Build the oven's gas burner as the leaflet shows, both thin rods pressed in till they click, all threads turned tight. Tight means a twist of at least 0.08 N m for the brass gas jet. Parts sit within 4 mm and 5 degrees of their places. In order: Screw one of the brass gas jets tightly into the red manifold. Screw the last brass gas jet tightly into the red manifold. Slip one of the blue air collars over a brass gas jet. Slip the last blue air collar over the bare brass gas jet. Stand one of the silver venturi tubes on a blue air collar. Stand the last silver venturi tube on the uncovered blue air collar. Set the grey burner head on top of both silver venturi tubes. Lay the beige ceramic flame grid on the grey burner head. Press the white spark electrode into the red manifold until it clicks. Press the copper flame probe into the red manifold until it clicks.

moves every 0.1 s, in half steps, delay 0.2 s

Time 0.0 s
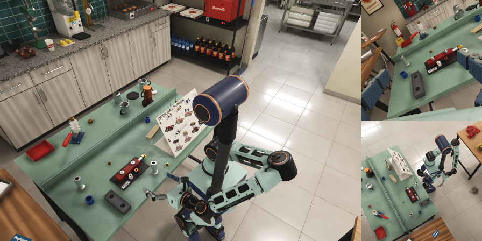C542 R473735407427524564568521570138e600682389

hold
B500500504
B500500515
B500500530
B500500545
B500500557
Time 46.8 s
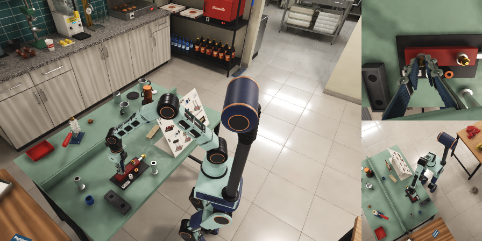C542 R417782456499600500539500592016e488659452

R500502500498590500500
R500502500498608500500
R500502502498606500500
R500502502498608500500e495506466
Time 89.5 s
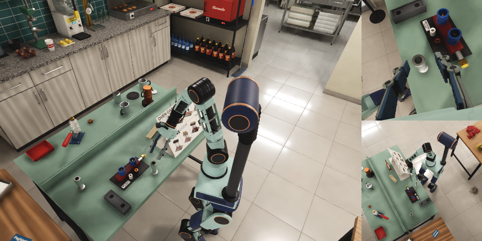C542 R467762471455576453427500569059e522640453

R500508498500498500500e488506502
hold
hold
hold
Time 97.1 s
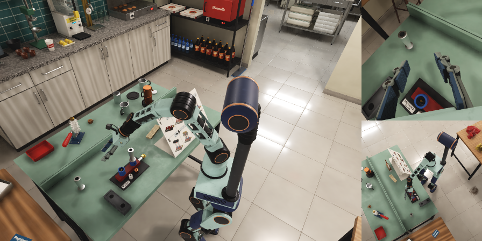C542 R397752461435574483476500597059e504648438

R408524448499496506500
R416526447499496506500
R437530452e457546478
R460532459501498504500
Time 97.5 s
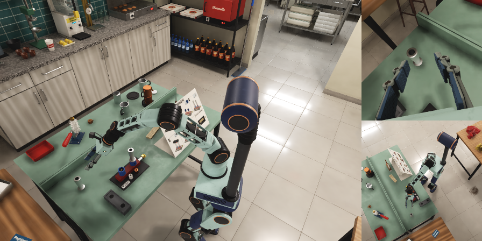C542 R374757449433572480471501596059e490658433

R482528474
R498522488
R501514496
R500510498
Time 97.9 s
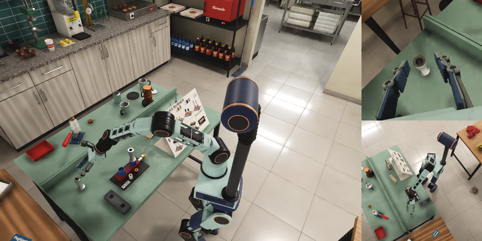C542 R366763441433571479470500595059e483666430

R498506500
hold
hold
R497510494
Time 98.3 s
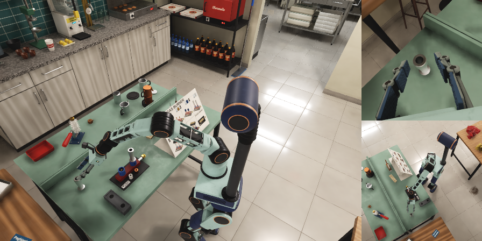C542 R366765441432570479470500595059e482667430

R492520489
R488530485
R484534486
R485534490
R485532494
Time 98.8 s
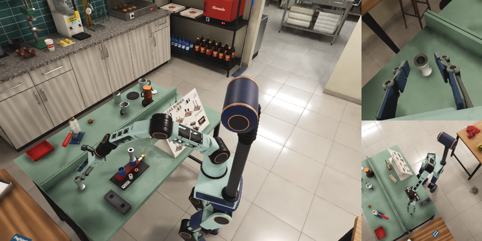C542 R365768439432570479470500595059e480669429

R489526495498500500500
R492518497
R496508499
hold
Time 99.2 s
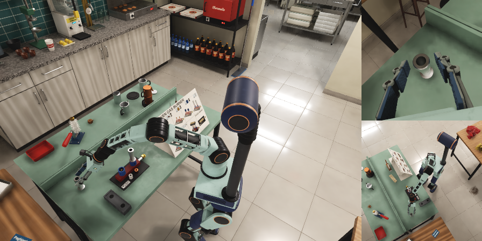C542 R362776437432570479470500595059e476674429

hold
R500500500500500500460
R500500500500500500460
R500500500500500500460
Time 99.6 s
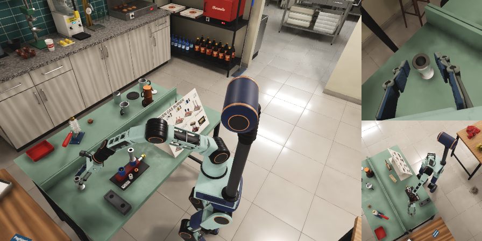C542 R361777437432570478470501595059e475675429

R500500500500500500460
R500500500500500500463
hold
hold
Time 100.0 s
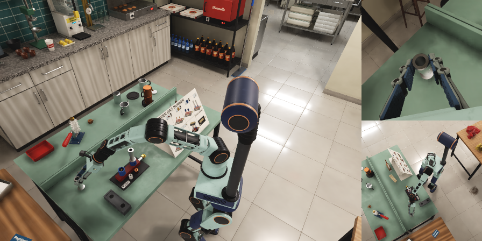C542 R361777437432570478470501595034e475675429

hold
R500494500
R502486500
R508468503
R521454507500502500500e527468492
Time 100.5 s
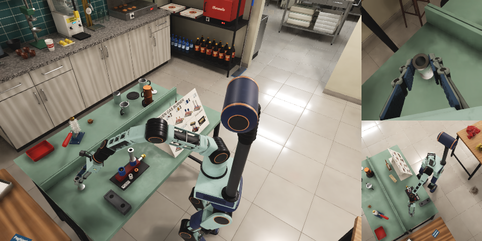C542 R361777437432570478470501595034e475675429

R549446516500504500500
R574444524500506500500
R589448532500508500500
R595454533500508500500
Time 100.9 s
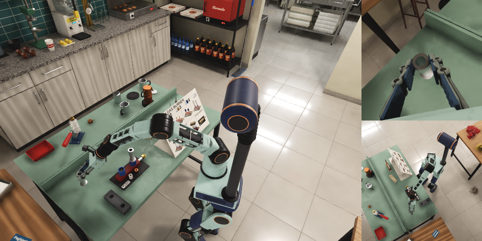C542 R369767439432570480472500596034e482668429

R600458535500508500500
R602462535500510498500
R604466534500510498500
R602470535500508500500e586452525
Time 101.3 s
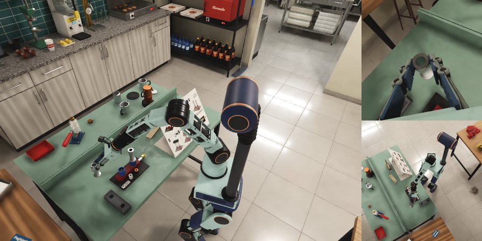C542 R389757446430569484478500598034e498652432

R595480533500506500500e580462525
R585490529500506498500
R562504522
R538516513
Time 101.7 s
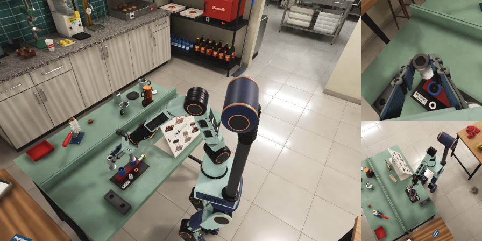C542 R408751453429569488484500599034e517642438

R517518506500502500500
R506514503500502500500
hold
hold
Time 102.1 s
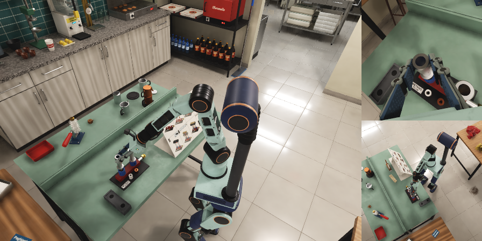C542 R417753456429569490486501599034e522640440

hold
R500506500
R500512502
R500516502
R502516502
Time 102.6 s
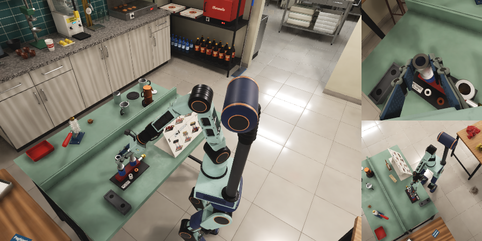C542 R418755456429570490486501599034e521640440

R502516500
R500516500
R500512500
R500508500
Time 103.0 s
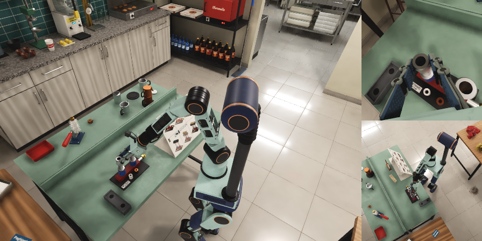C542 R418758456429570490486501599034e518642438

hold
hold
R500504500502500500518
hold
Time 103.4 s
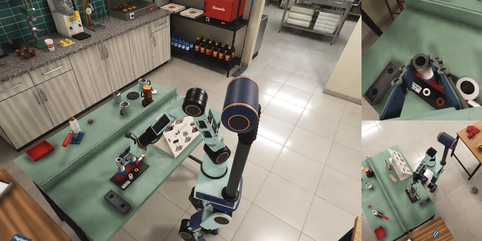C542 R418760456429569490486501599034e516642437

hold
R500500500
hold
hold
